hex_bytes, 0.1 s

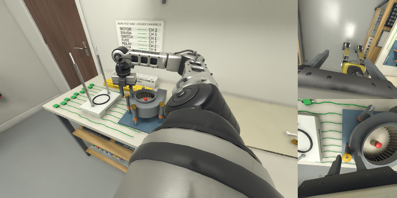R -120 338 472, 0 100 0, 100 0 -9, 37. L -304 50 -131, 0 100 0, 40 0 91, 110. Base. Head -66 38. Camera 493, 0 61 79, 100 0 0

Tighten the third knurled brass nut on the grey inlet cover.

800800800800800800A95800800800800800800000800800800800800
